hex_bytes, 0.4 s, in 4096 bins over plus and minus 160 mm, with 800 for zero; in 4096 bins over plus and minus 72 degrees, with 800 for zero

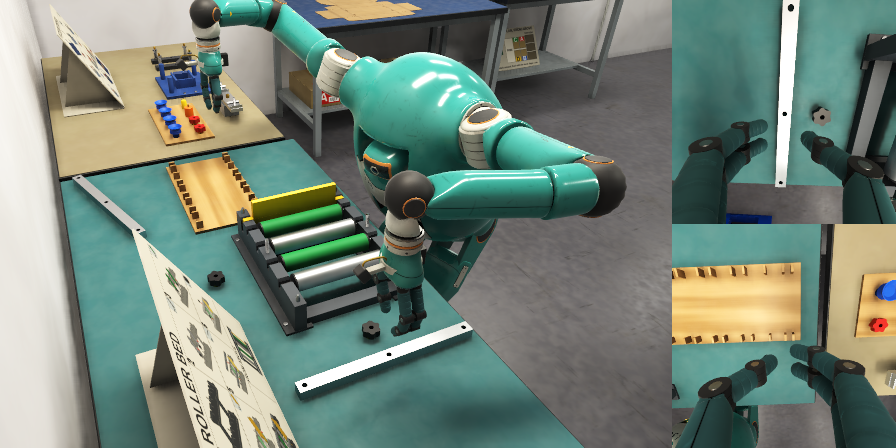R -310 580 1404, 0 100 0, -44 0 90, 13, tips 0 -16 145, 12 15 147, -12 15 147. L 111 650 687, -1 100 0, -44 -1 90, 36, tips 0 27 145, 12 -26 147, -12 -26 147. Base. Camera 765, 1 56 83, 100 -2 0

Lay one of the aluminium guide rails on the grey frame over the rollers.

800800800800800800E4B8008008008008008008008008007F880A8A6800800800B62800800800800800800800800800800800800
